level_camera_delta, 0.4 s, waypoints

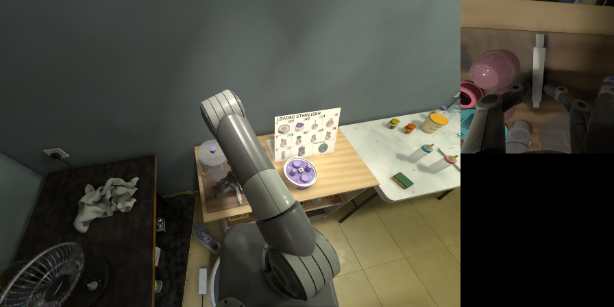R 40 1003 458, 1 100 -1, -98 1 -22, 27, tips 0 -26 176, 30 123 158, 0 24 178, -30 123 159. Camera 1034, 0 82 57, 100 0 0

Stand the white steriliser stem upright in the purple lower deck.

R499500500500500500490t500505500i500502499m500496500r500502498
